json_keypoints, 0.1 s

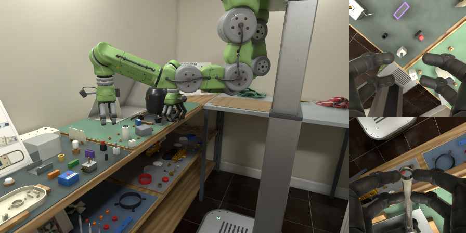R 370 44 875, -7 0 -100, 42 90 -3, 13, tips 17 -16 130, 18 14 130, -18 11 130, -18 -12 130. L 495 390 948, 1 -2 -100, 71 -71 3, 35, tips 18 26 131, 18 -25 131, -18 -26 131, -18 25 130. Base. Camera -92 1079 1248, 39 -87 -29, -91 -41 2
{"right": {"points": [378.8, 44.0, 994.6, 363.1, 29.0, 875.4, 377.3, 59.2, 874.4], "thumb": [17.3, -15.6, 130.0], "index": [18.4, 13.8, 130.0], "middle": [-18.4, 10.8, 130.2], "ring": [-18.4, -12.1, 130.1]}, "left": {"points": [494.0, 392.8, 1068.0, 514.9, 370.5, 948.7, 476.1, 409.4, 947.3], "thumb": [18.4, 25.9, 130.9], "index": [18.4, -25.1, 130.6], "middle": [-18.4, -25.7, 130.6], "ring": [-18.4, 25.4, 130.4]}, "base": [0.0, 0.0, 0.000]}

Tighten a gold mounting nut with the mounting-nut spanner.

{"right": {"points": [388.5, 59.7, 995.0, 374.4, 52.6, 875.7, 385.5, 69.3, 875.0], "thumb": [18.6, -6.4, 124.3], "index": [20.4, -1.1, 121.0], "middle": [-16.4, -3.2, 121.2], "ring": [-16.4, 4.0, 121.1]}, "left": {"points": [494.1, 392.8, 1067.9, 515.3, 370.3, 948.7, 476.0, 409.7, 947.2], "thumb": [18.4, 25.8, 130.9], "index": [18.4, -25.3, 130.7], "middle": [-18.4, -25.8, 130.5], "ring": [-18.4, 25.0, 130.9]}, "base": [0.1, -0.1, 0.000]}
